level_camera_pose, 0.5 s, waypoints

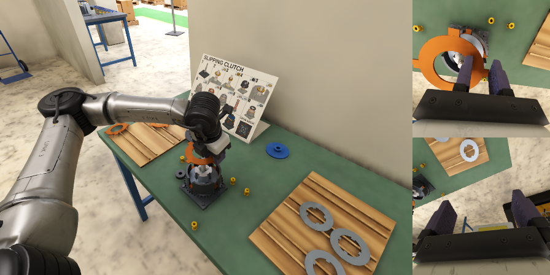R 320 176 109, 0 100 0, 51 0 -86, 94. L 24 423 412, 18 96 19, 71 0 -70, 29. Base. Camera 613, 0 65 76, 100 0 0
R580544277500600500551500414094 L506606353518596519571500430029 B500500500

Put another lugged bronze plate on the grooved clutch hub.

L507619351518597518571500429019 B500499500
